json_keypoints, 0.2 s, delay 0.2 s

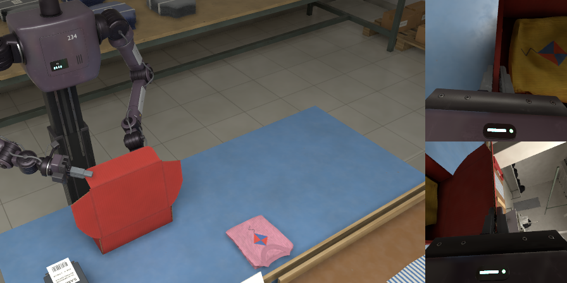R 516 -112 321, 61 76 -22, 34 0 94, 3. L 429 148 63, 57 0 -82, 0 -100 0, 11. Base. Camera 1748 -429 1350, -67 45 -60, 56 83 -1
{"right": {"points": [443.0, -204.1, 347.2, 511.9, -112.3, 310.5, 519.7, -112.4, 331.7]}, "left": {"points": [360.7, 148.2, 161.2, 429.2, 132.7, 62.7, 429.2, 164.1, 62.7]}, "base": [0.0, 0.0, 0.000]}

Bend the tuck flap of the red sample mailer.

{"right": {"points": [443.5, -204.7, 345.3, 512.1, -112.8, 307.9, 520.2, -112.9, 330.1]}, "left": {"points": [361.2, 148.7, 160.8, 429.7, 135.5, 62.2, 429.7, 162.1, 62.3]}, "base": [0.0, 0.2, 0.000]}
